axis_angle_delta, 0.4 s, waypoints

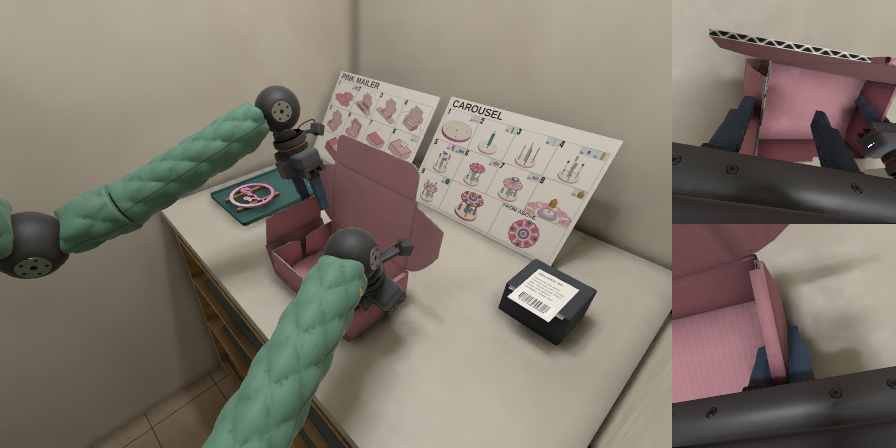R 806 -26 20, 46 2 -89, 5 -100 0, 9. L 801 211 152, 17 -26 -95, 2 -96 26, 60. Base. Camera 429 -380 589, 48 66 -58, 80 -60 -3

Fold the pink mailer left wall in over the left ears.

right position: 0.2 0.1 -1.0; rotation: 0.14 -0.99 -0.10 1.9; gripper: 0.9
left position: 0.6 -6.7 -3.5; rotation: 0.98 0.06 0.20 5.2; gripper: 6.0
base: 0.0 0.0 0.1
